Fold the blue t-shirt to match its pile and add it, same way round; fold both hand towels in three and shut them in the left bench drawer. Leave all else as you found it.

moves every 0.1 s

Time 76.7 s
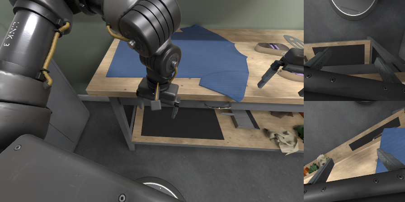C550 R608575326500600500406500533110e621496265 L504593315500600500406500533110e450508341 E520550

hold
E491497
E467491
E434481
E400471
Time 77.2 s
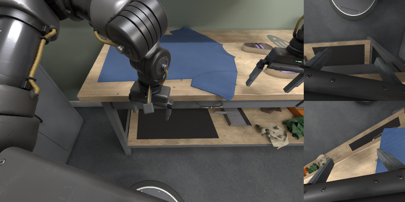C548 R597575337500600500403500522110e617497278 L495594315500600500403500522110e439508334 E514548

E375464
E364461
E367462
E385467
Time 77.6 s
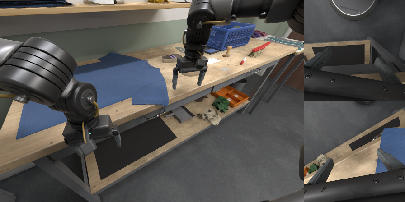C539 R528579370500600500405500469110e575500329 L452597298500600500405500469110e394512285 E482539

E416476
hold
hold
hold
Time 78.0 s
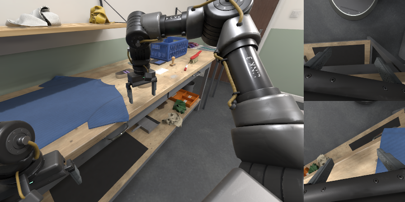C534 R487580371500600500418500443110e544502346 L435599281500600500418500443110e382513253 E466535

hold
hold
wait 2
E495498
E475492
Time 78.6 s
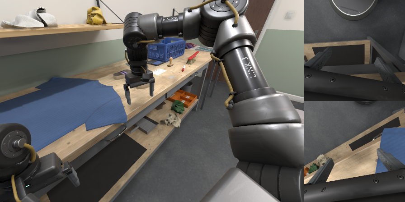C534 R485581371500600500419500442110e542502346 L434599280500600500419500442110e382513250 E465534

E443483
E409473
E383466
E370462
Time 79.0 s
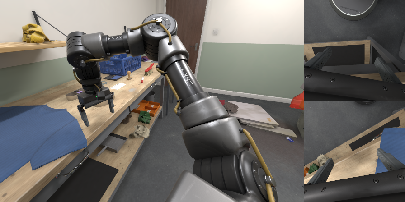C528 R434583354500600500446500416110e496504353 L419601251500600500446500416110e382516205 E444528

E374463
E394469
E427479
hold
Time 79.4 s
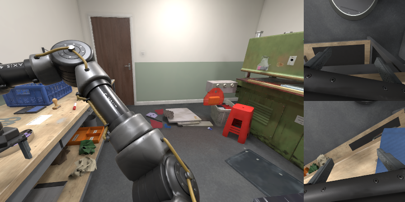C520 R387586314500600500486500401110e444507339 L417604214500600500486500401110e402519157 E419521

hold
hold
hold
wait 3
E507499
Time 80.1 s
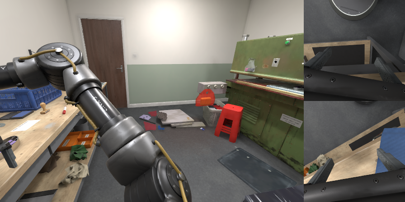C520 R384586310500600500489500401110e440508337 L417604212500600500489500401110e405519154 E417520

E525496
E551492
E582488
E611484
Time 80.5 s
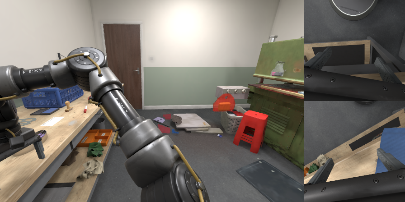C518 R400587329500600500472500404110e460508345 L416605226500600500472500404110e393520171 E427519

E635481
E653478
E665476
E669475
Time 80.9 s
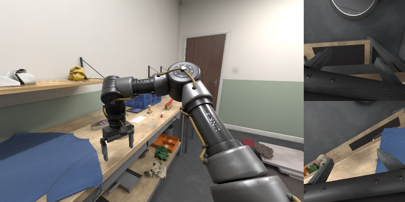C513 R476589368500600500422500437110e535510347 L431607274500600500422500437110e381522242 E462514

E666476
E654478
E637481
E612484
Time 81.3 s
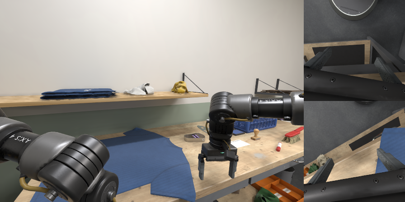C508 R571591352500600500400500500110e603512299 L476609308500600500400500500110e417524314 E500508

E582488
E549493
hold
hold
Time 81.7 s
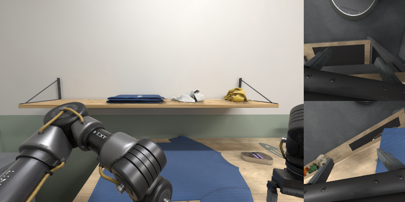C506 R603592328500600500404500528110e619513268 L500610311500600500404500528110e445525334 E517506

hold
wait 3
E501500
E514505
E539513
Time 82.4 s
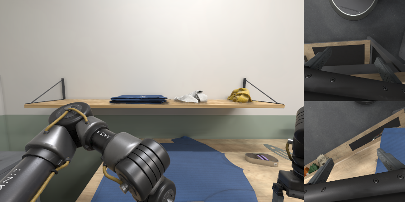C506 R605592325500600500405500530110e620513265 L501610311500600500405500530110e447525335 E518506

E572525
E605536
E631546
E645551
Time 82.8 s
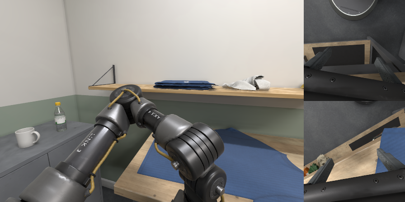C513 R634589280500600500422500563110e626510219 L532607305500600500422500563110e490522347 E539513

E648551
E638548
E617540
E584530
